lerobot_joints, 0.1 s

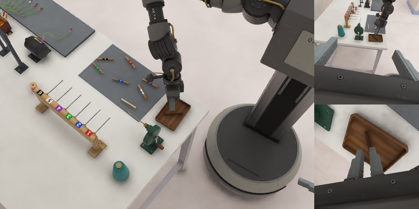R joints 62 85 -98 131 -40 -24 -6, 339 -400 59, 29 22 -93, -74 -56 -36, 13. L joints 67 40 -36 118 -65 22 -108, 463 78 414, -5 -93 -37, -98 11 -16, 110. Torso joints 777. Camera 909 -140 1286, -39 -23 -89, -52 85 1
{"right_j1.pos": 61.9, "right_j2.pos": 84.5, "right_j3.pos": -97.6, "right_j4.pos": 130.8, "right_j5.pos": -40.0, "right_j6.pos": -23.8, "right_j7.pos": -6.1, "right_grip.pos": 12, "left_j1.pos": 66.8, "left_j2.pos": 39.9, "left_j3.pos": -35.9, "left_j4.pos": 118.0, "left_j5.pos": -64.9, "left_j6.pos": 22.4, "left_j7.pos": -108.4, "left_grip.pos": 100, "t1.pos": 776.6}

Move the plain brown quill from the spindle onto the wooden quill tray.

{"right_j1.pos": 63.7, "right_j2.pos": 93.6, "right_j3.pos": -94.7, "right_j4.pos": 133.4, "right_j5.pos": -37.0, "right_j6.pos": -16.1, "right_j7.pos": -10.3, "right_grip.pos": 34, "left_j1.pos": 66.8, "left_j2.pos": 39.9, "left_j3.pos": -35.9, "left_j4.pos": 118.1, "left_j5.pos": -64.9, "left_j6.pos": 22.3, "left_j7.pos": -108.3, "left_grip.pos": 100, "t1.pos": 776.6}
